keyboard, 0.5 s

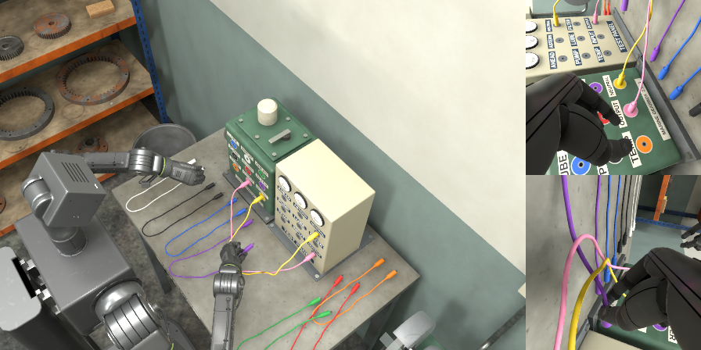R -78 1409 724, 59 60 54, -67 0 74, 0, tips 12 32 105, 14 47 106, 6 38 53, -8 35 48, -18 34 43. L -218 1307 945, 43 67 61, -81 0 58, 9, tips 12 -24 104, 13 -55 105, 5 -37 63, -8 -34 56, -18 -32 50. Base. Camera 1464, -1 81 59, 100 1 0

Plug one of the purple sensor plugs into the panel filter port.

R> d3 r5 s2 ring -1 1 -1 L> x1
